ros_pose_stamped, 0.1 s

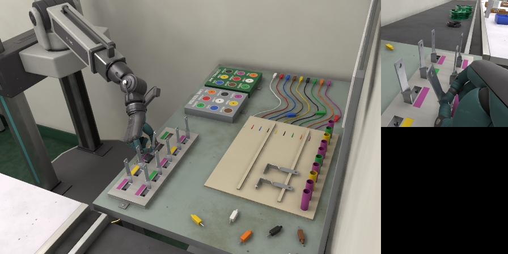R 652 -312 824, 58 -4 -81, -3 -100 3, 0, tips 17 41 103, 20 52 102, 7 33 70, -8 28 64, -17 31 56. Base. Camera 1188 -1001 1517, -41 71 -57, 89 45 -7
pose: {position: {x: 0.6519, y: -0.3117, z: 0.8243}, orientation: {x: 0.953, y: -0.009, z: 0.304, w: 0.019}}
gripper: {position: 0.0000}
thumb: {thumb_x: 0.0174, thumb_y: 0.0408, thumb_z: 0.1030}
index: {index_x: 0.0199, index_y: 0.0521, index_z: 0.1017}
middle: {middle_x: 0.0068, middle_y: 0.0326, middle_z: 0.0698}
ring: {ring_x: -0.0075, ring_y: 0.0285, ring_z: 0.0640}
little: {little_x: -0.0166, little_y: 0.0313, little_z: 0.0561}
base: {forward: 0.0000, left: 0.0000, turn_left: 0.000}

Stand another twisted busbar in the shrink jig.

pose: {position: {x: 0.6529, y: -0.3120, z: 0.8209}, orientation: {x: 0.953, y: -0.009, z: 0.304, w: 0.019}}
thumb: {thumb_x: 0.0196, thumb_y: 0.0504, thumb_z: 0.0973}
index: {index_x: 0.0220, index_y: 0.0441, index_z: 0.0963}
middle: {middle_x: 0.0068, middle_y: 0.0323, middle_z: 0.0703}
ring: {ring_x: -0.0077, ring_y: 0.0286, ring_z: 0.0628}
little: {little_x: -0.0160, little_y: 0.0314, little_z: 0.0567}
